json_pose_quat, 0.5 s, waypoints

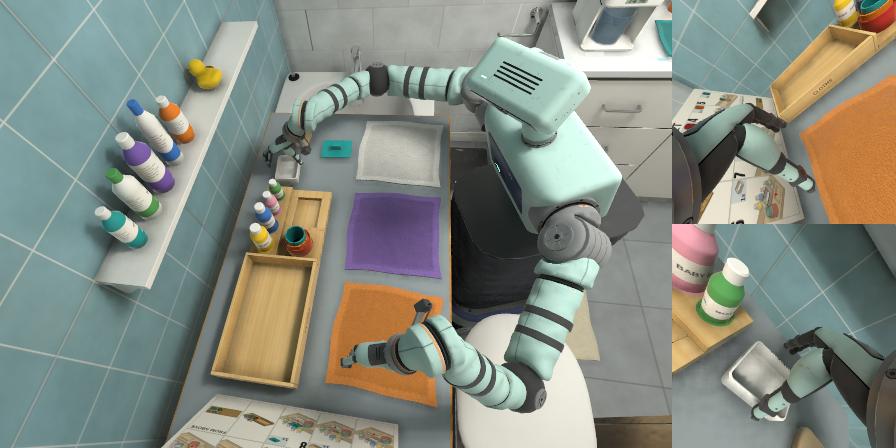R 713 -259 854, 0 0 -100, 97 -22 0, 81, tips 12 -11 103, 18 89 104, 3 90 105. L 581 364 949, 0 0 -100, -99 16 0, 78, tips 12 7 104, 17 -82 106, 3 -85 105. Base. Camera 588 478 1693, 1 -50 -86, -98 18 -11
{"right": {"position": [0.713, -0.259, 0.854], "rotation": [0.001, 0.782, 0.623, 0.000], "gripper": 0.081, "thumb": [0.012, -0.011, 0.103], "index": [0.018, 0.089, 0.104], "middle": [0.003, 0.090, 0.105]}, "left": {"position": [0.581, 0.364, 0.949], "rotation": [0.003, -0.650, 0.760, 0.000], "gripper": 0.078, "thumb": [0.012, 0.007, 0.104], "index": [0.017, -0.082, 0.106], "middle": [0.003, -0.085, 0.105]}, "base": [0.000, 0.000, 0.000]}

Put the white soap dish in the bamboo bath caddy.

{"right": {"position": [0.712, -0.260, 0.830], "index": [0.018, 0.088, 0.104]}, "left": {"thumb": [0.012, 0.006, 0.105], "index": [0.018, -0.086, 0.105], "middle": [0.003, -0.086, 0.105]}}
